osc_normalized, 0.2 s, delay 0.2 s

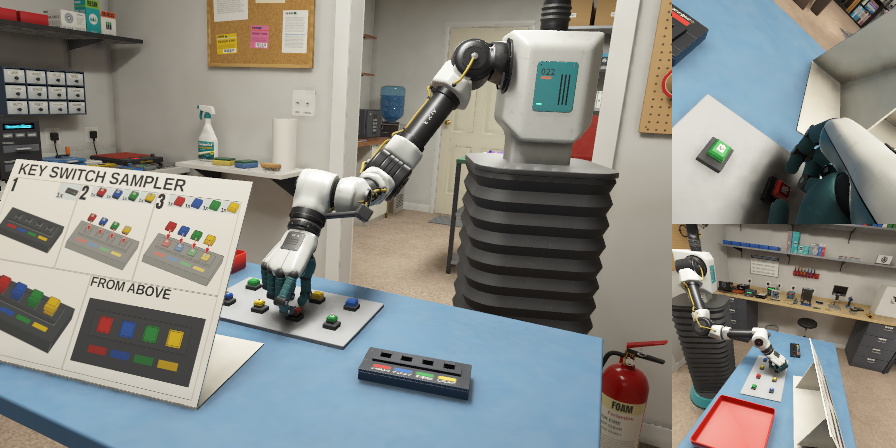R 510 -492 872, 0 0 -100, 96 -27 0, 15, tips 17 26 106, 17 68 107, 6 44 74, -10 40 66, -21 39 60. Base. Camera 1339 -319 1234, -96 -13 -23, -14 99 4

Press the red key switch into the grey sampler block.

[0.000, 0.000, 0.000, 0.000, 0.000, 0.000, 0.87, 0.006, 0.001, 0.001, 0.007, -0.020, 0.001, 0.000, 0.000, 0.000, 0.000, 0.000, 0.000, 0.000, 0.000, 0.000, 0.000, 0.000, 0.000]
